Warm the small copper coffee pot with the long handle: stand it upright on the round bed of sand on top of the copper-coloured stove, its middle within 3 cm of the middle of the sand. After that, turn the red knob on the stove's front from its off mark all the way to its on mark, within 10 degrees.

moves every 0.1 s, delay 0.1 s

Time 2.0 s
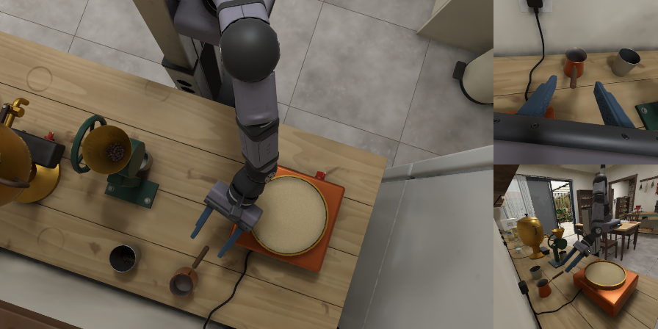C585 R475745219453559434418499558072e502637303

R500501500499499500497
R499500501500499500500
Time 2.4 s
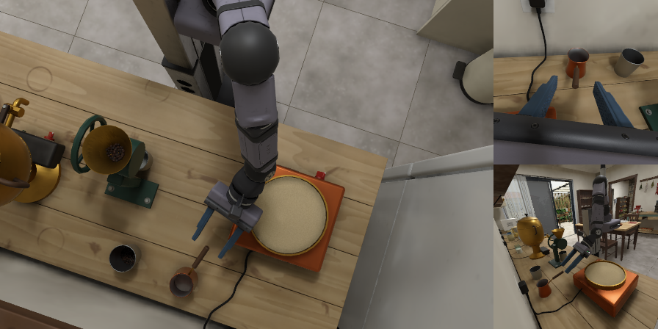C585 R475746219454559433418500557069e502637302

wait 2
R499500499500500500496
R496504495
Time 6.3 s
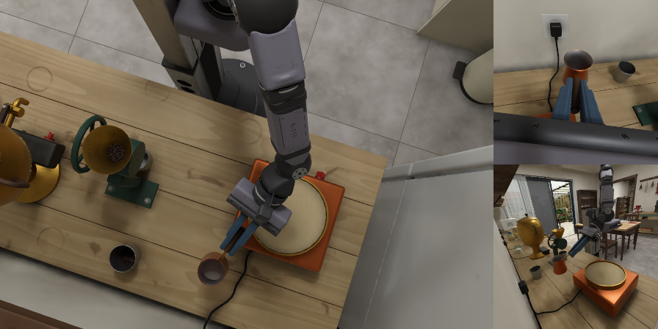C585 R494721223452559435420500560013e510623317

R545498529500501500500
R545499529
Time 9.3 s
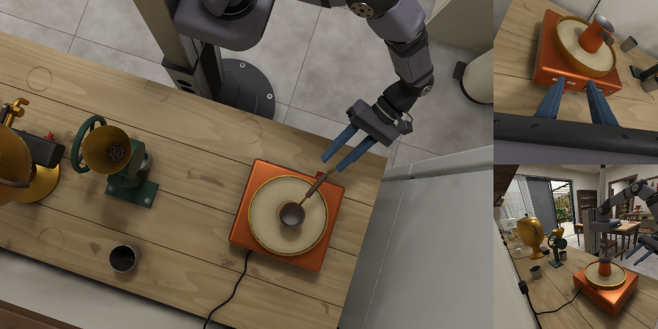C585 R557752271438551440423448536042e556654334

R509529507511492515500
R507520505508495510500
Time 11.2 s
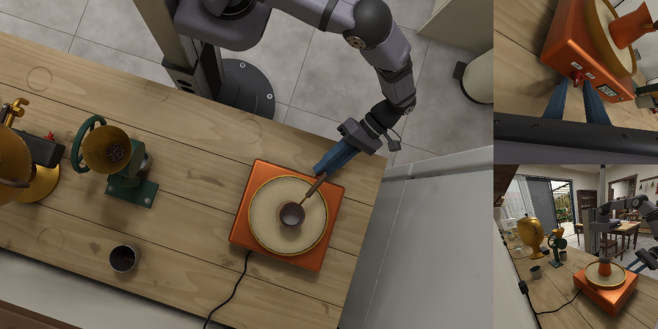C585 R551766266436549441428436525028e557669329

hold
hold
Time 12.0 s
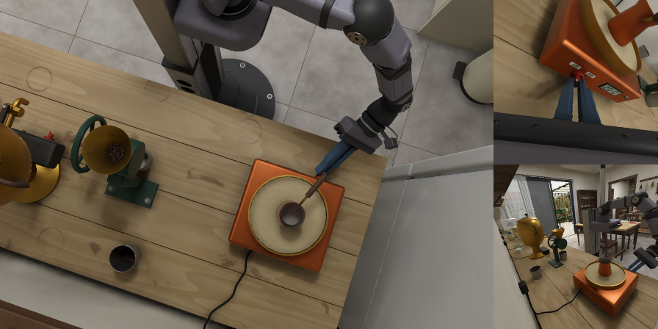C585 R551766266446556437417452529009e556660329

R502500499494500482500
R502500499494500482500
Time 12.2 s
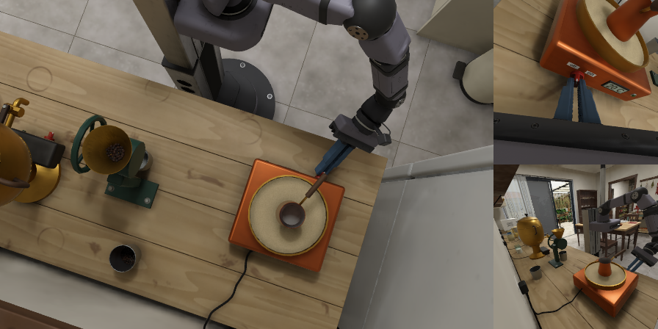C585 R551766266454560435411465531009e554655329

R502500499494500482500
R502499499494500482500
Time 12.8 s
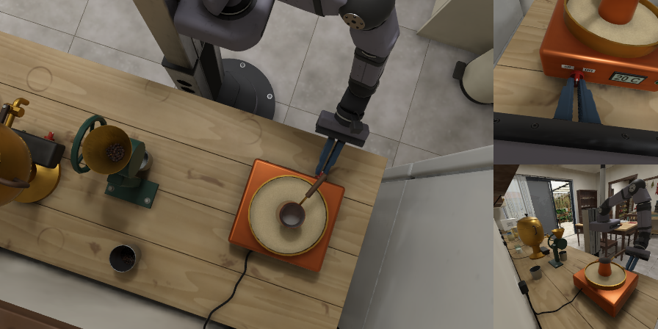C585 R552766266478564426406505533009e550647329

R501499498494500482500
R501499498494500482500
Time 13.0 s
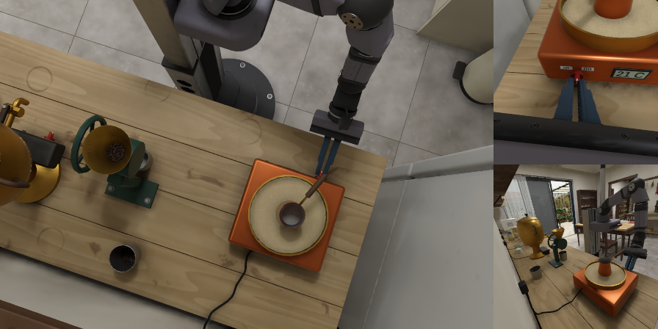C585 R552766266487563423407520532009e549647328

R501498498494500482500
R501498498494500482500
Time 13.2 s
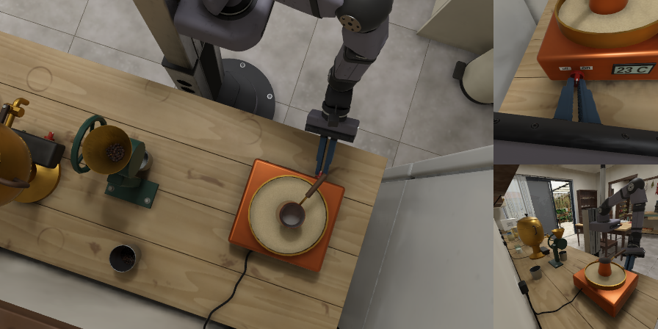C585 R553766266496560420411534531009e549648326

R501498498494500482500
R501498498494500482500
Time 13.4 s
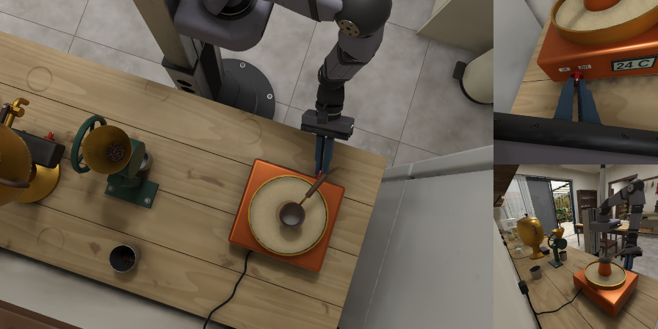C585 R553766266505556417418550528009e549650325

R501498498494500484500
R500498498496500489500
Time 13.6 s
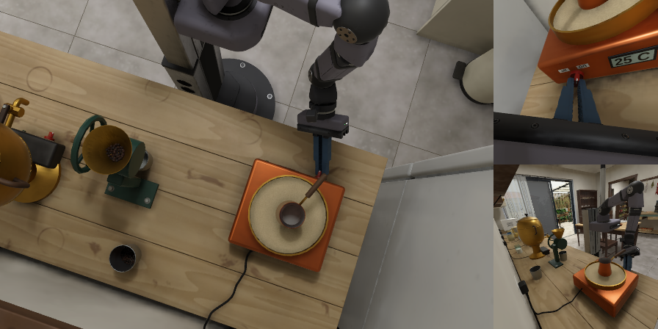C585 R553766266511552416423559527009e549653323

R500499498
hold
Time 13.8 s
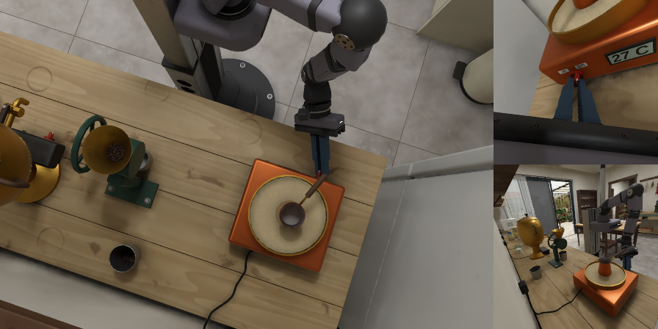C585 R553766266514550415427564525009e549654322

hold
R500499498499500499521
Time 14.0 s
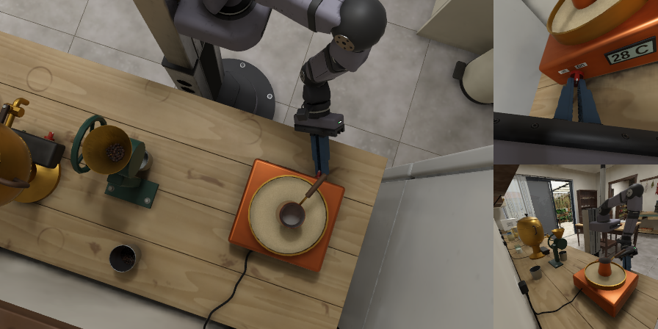C585 R553766266514550415427564525009e549654322

hold
hold
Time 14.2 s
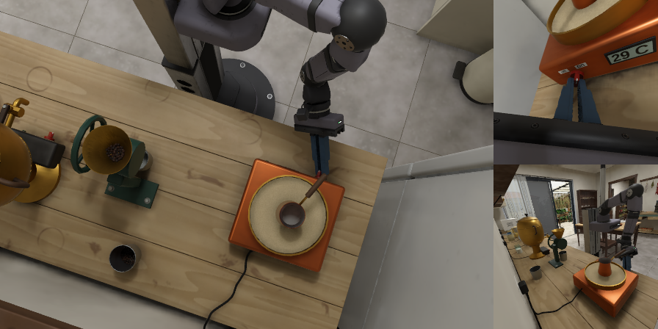C585 R554766265514549414428564525030e549654322

hold
R499498504
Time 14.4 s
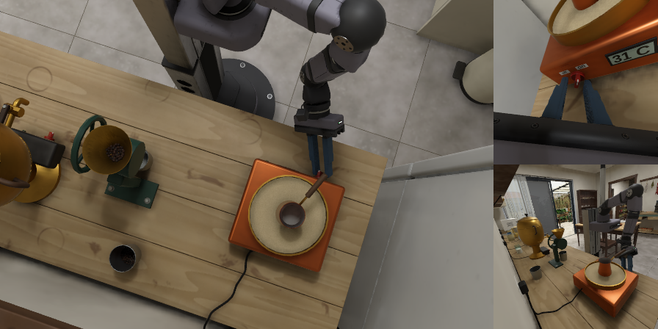C585 R553766265514549414428565525030e549655322

R498494510
R498490520500500500513
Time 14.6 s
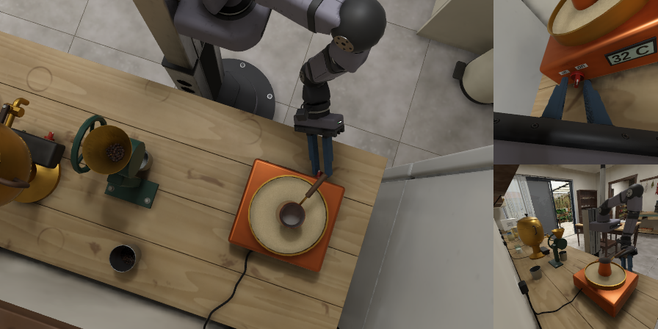C585 R553765267514549414428565525030e550654323

R499487530
R500487536500500501530
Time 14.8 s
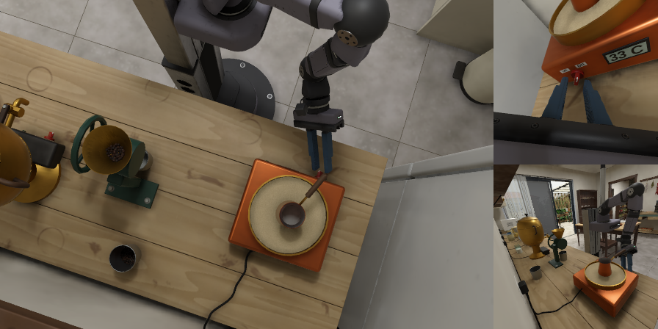C585 R553762273515549414428565525043e552651329

R501488537
R501490533500500500509
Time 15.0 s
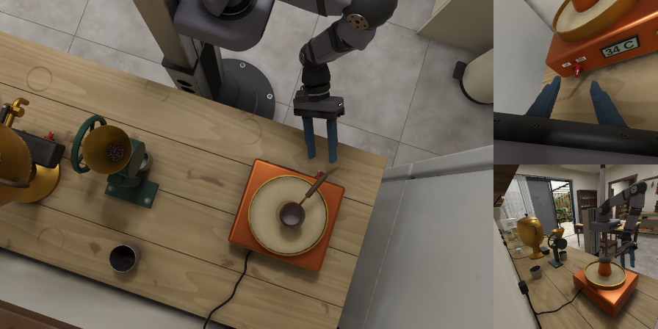C585 R553759281514549414427564525061e555649337

R501493524
R501496514
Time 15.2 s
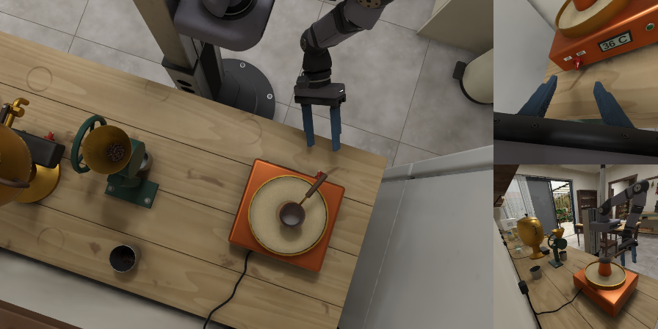C585 R553757287515549414427564524070e557647343

hold
hold
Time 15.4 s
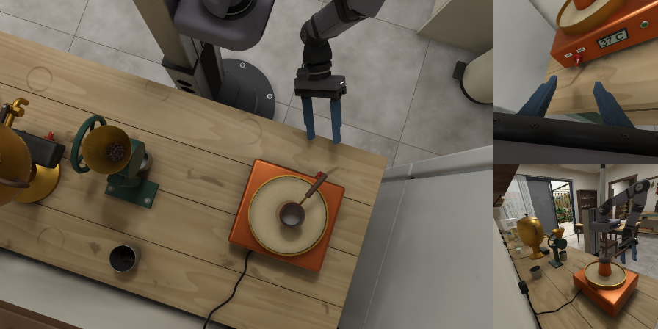C585 R553757288515549414427564524070e557647345

hold
hold
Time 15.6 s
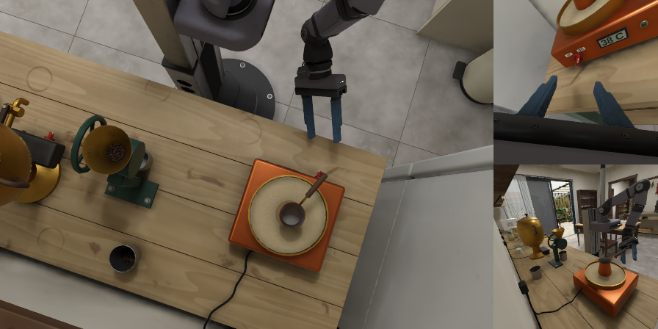C585 R553757288515549414427564525070e557647345

hold
hold
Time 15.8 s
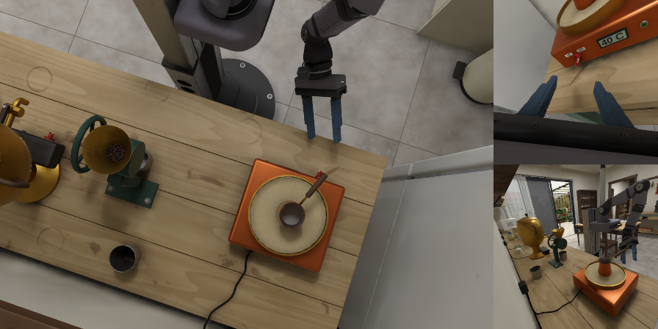C585 R553757288515549414427564525070e557647345

hold
hold
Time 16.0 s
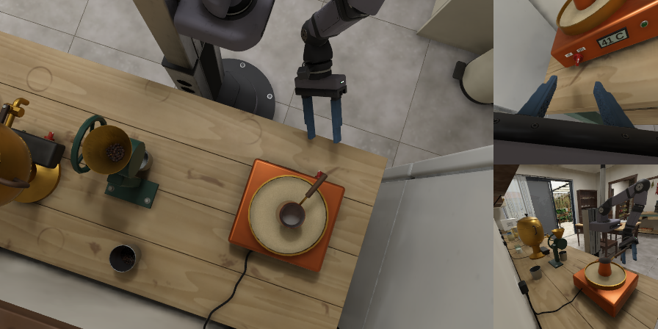C585 R553757288515549414427564525070e557647345

hold
hold
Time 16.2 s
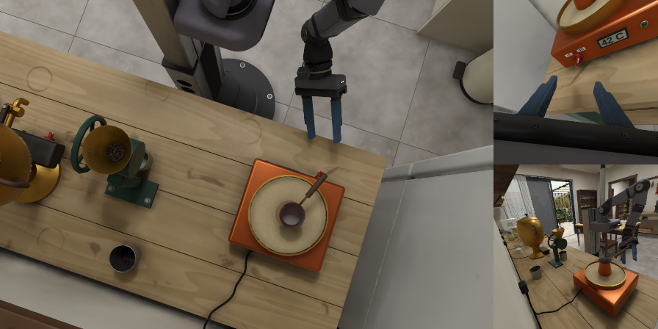C585 R553757288515549414427564525070e557647345

hold
hold
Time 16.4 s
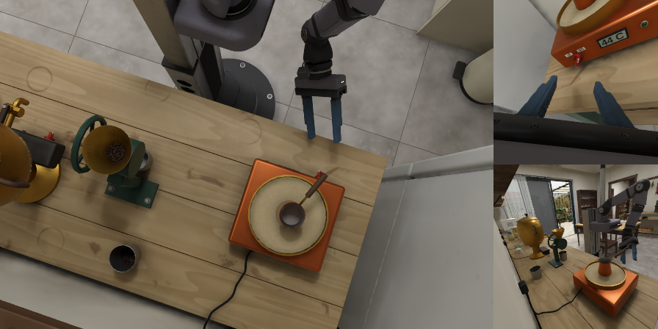C585 R553757288515549414427564525070e557647345

hold
hold
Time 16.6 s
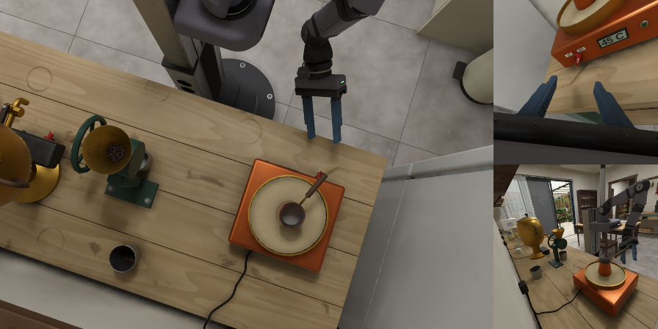C585 R553757288515549414427564525070e557647345

hold
hold
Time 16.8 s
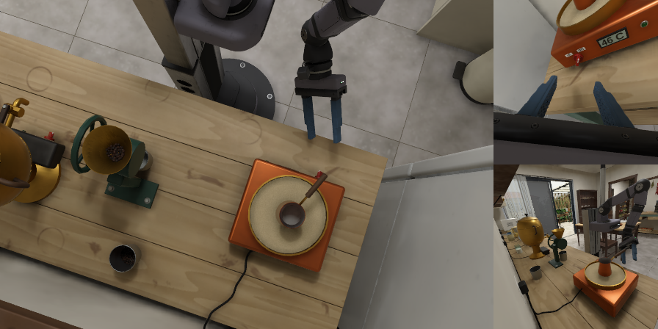C585 R553757288515549414427564525070e557647345

hold
hold
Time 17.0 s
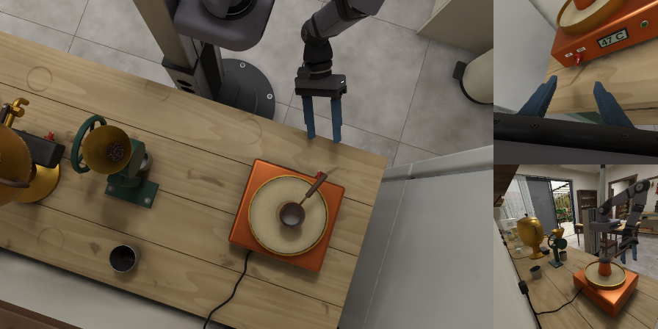C585 R553757288515549414427564525070e557647345

done
